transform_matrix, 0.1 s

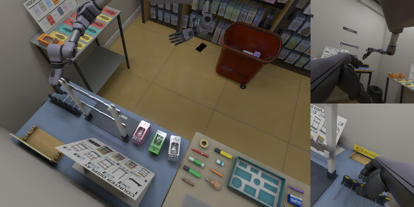R 523 -617 159, 15 22 -96, 87 -49 3, 21, tips 15 29 124, 22 65 125, 5 65 126, -11 40 66, -27 38 59. L 81 41 142, -16 -87 -46, -76 41 -50, 96, tips 15 12 123, 26 -105 124, 5 -106 125, -16 -106 122, -40 -102 103. Base. Camera 1129 -113 1072, -48 1 -88, 3 100 -1
right matrix: 0.465 0.872 0.153 0.523 0.844 -0.489 0.220 -0.617 0.267 0.027 -0.963 0.159; gripper: 0.021; thumb: 0.015 0.029 0.124; index: 0.022 0.065 0.125; middle: 0.005 0.065 0.126; ring: -0.011 0.040 0.066; little: -0.027 0.038 0.059
left matrix: -0.624 -0.764 -0.165 0.081 -0.269 0.408 -0.872 0.041 0.734 -0.500 -0.460 0.142; gripper: 0.096; thumb: 0.015 0.012 0.123; index: 0.026 -0.105 0.124; middle: 0.005 -0.106 0.125; ring: -0.016 -0.106 0.122; little: -0.040 -0.102 0.103
base: 0.000 0.000 0.000

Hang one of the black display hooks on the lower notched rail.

right matrix: 0.465 0.872 0.153 0.523 0.845 -0.489 0.218 -0.619 0.265 0.028 -0.964 0.160; thumb: 0.015 0.028 0.124; ring: -0.011 0.040 0.067
left matrix: -0.624 -0.764 -0.165 0.081 -0.268 0.407 -0.873 0.039 0.734 -0.501 -0.459 0.142
base: -0.002 -0.025 0.000
